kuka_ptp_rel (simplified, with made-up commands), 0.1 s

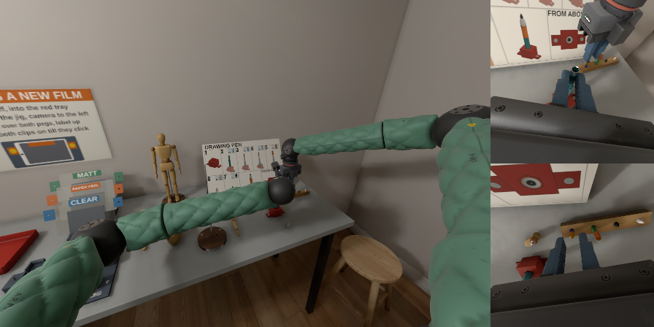R joints -52 117 36 97 104 -69 24, 758 -565 71, 0 0 -100, 0 -100 0, 22. L joints 76 -6 -85 99 -160 76 72, 676 -445 145, 73 -48 -49, -56 -83 -1, 11. Torso joints 542. Camera 146 -47 555, 82 -38 -42, -42 -91 0

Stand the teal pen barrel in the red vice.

L: PTP_REL {A1 0.13, A2 0.06, A3 -0.93, A4 -0.18, A5 -0.21, A6 -0.55, A7 0.83}
L: GRIP(0.2)
